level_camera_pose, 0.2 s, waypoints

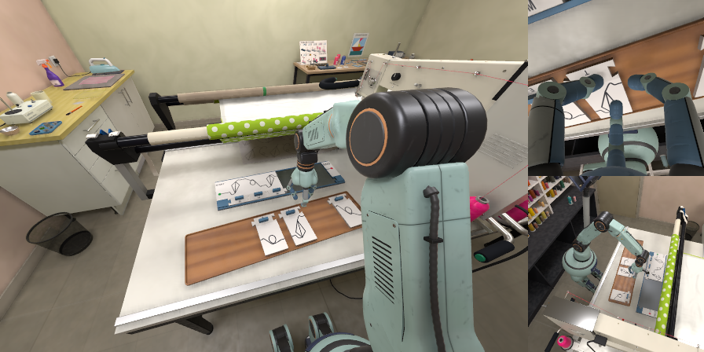R 152 555 441, 5 99 -16, 86 -12 -50, 34, tips 0 -26 146, 21 13 146, -21 13 146. Base. Head -14 44. Camera 630, 0 70 72, 100 0 0
R538639360505599484586488450034t500500500i500500500m500500500 B500500500 E500500

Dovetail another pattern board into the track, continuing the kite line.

R542639357507598480560480422034t500501500
